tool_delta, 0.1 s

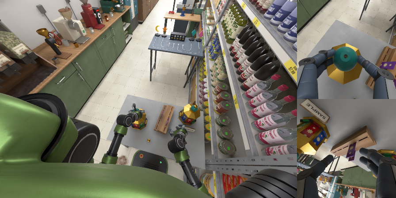R 217 795 236, -1 85 52, -85 27 -45, 62, tips 0 -40 145, 12 39 147, -12 39 147. L -100 762 369, -10 78 61, 99 1 15, 49, tips 0 32 145, 12 -33 147, -12 -35 146. Base. Camera 1006, 0 84 54, 100 0 0

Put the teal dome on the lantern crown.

R500500500500500500501t500501500i500500500m500500500 L485500518500500500485t500487497i500515497m500508499 B500500500
